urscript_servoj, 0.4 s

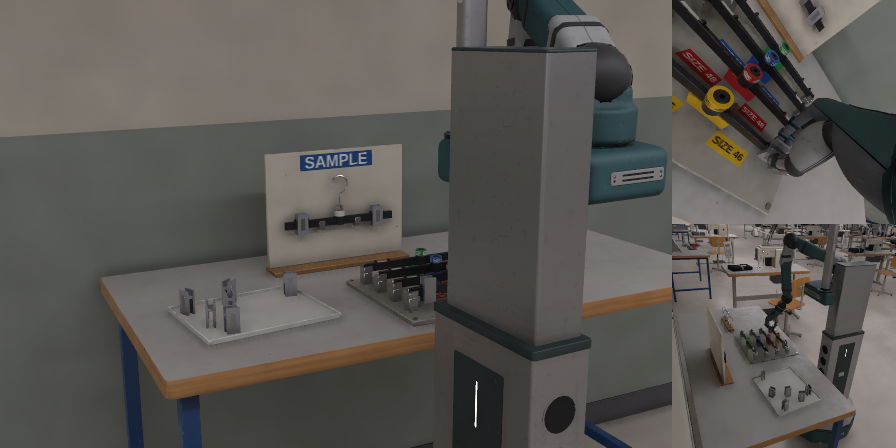R joints -69 60 125 -38 -19, 205 384 72, 16 -12 -98, 10 99 -10, 15, tips 14 27 124, 21 56 125, 5 57 124. Torso joints 817. Base. Camera -931 -1020 593, 44 87 -23, 89 -45 -1
servoj([-1.2016, 1.0508, 2.1860, -0.6613, -0.3333])
rq_move(216)
set_thumb([0.014, 0.027, 0.124])
set_index([0.021, 0.056, 0.125])
set_middle([0.005, 0.057, 0.124])
set_torso([0.817])
set_base([0.000, 0.000, 0.0000])

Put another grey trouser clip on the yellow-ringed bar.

rq_move(209)
set_thumb([0.014, 0.025, 0.124])
set_index([0.021, 0.058, 0.126])
set_middle([0.005, 0.060, 0.124])
set_base([0.000, 0.000, 0.0002])
